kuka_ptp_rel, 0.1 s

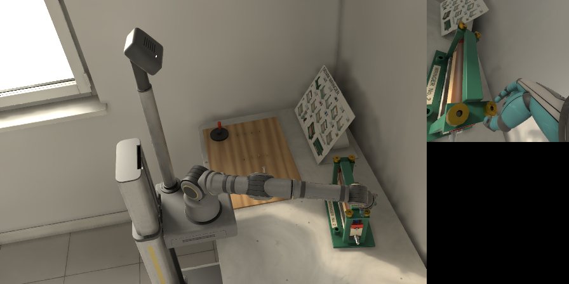R joints 38 68 41 35 -6 63 -60, 646 -176 945, 0 0 -100, 83 56 0, 21, tips 13 16 104, 13 62 105, 6 36 62. Torso joints 540. Base. Camera 104 -1135 2283, 2 74 -67, 98 -14 -12

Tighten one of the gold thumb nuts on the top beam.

PTP_REL {A1 0.18, A2 -0.19, A3 0.02, A4 0.50, A5 0.04, A6 -0.25, A7 -0.01}
GRIP(15.7)
SET_index({index_x 0.0, index_y -1.3, index_z 0.0})
